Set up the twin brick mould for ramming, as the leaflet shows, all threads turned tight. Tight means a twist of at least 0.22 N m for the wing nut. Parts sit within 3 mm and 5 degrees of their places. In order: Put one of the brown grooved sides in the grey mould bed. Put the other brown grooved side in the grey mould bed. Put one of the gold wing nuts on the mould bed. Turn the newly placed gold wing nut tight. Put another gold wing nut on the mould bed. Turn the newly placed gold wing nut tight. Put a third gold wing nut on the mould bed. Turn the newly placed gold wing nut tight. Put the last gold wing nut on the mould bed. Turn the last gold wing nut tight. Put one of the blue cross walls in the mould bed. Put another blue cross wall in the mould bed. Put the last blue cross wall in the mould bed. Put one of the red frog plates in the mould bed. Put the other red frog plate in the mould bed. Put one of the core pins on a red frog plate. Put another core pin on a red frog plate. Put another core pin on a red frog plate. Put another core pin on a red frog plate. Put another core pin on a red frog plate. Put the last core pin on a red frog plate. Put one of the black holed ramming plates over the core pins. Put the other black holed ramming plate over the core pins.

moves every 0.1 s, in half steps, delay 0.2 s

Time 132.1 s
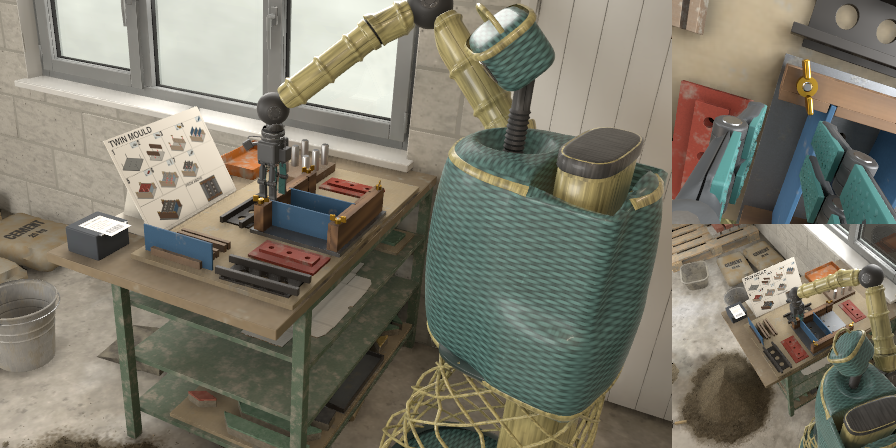C526 R461683690501600500544499590040e558558703

R411500435e434532454
R414500434e434538452
R413500436e437540451
R413500436e437544451
R413500436e438546449
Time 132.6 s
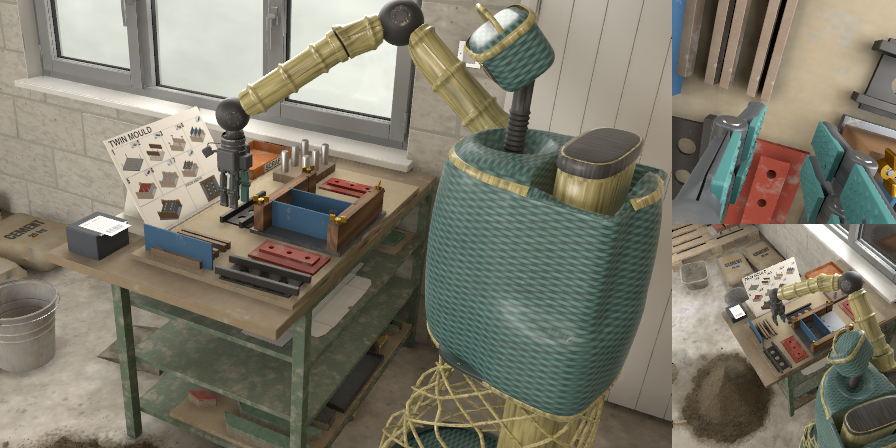C526 R436682673502600500544499590040e539568691

R413502436e439552445
R413504436e442558444
R422512441e445560448
R433524450e451562460
R455524466e467550479
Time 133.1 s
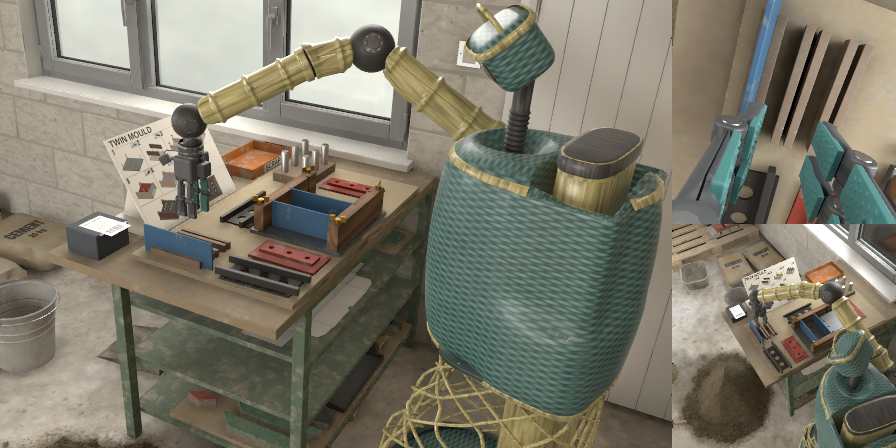C526 R413684656502600500544499590040e522583676

R480514486e489524496
Re500504504
hold
hold
hold
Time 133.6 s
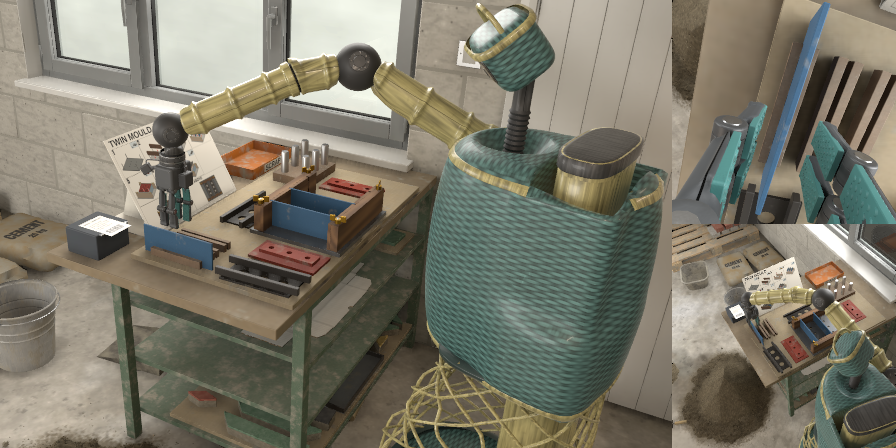C526 R407687651501600500545499590040e517590674

hold
R501500503
hold
hold
hold
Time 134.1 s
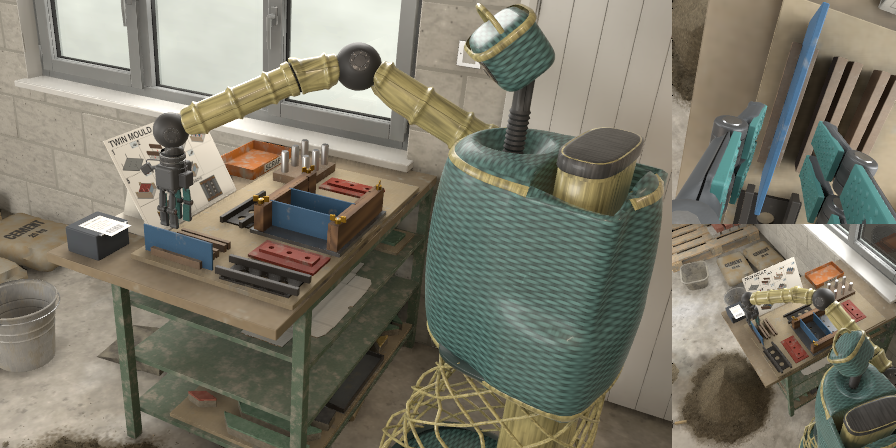C526 R407687652501600500544500590040e517590674

R500534500e494518511
R499566502500502500500e487540525
R499574502e486542520
R501556503e490530511
R503528499
R500508500
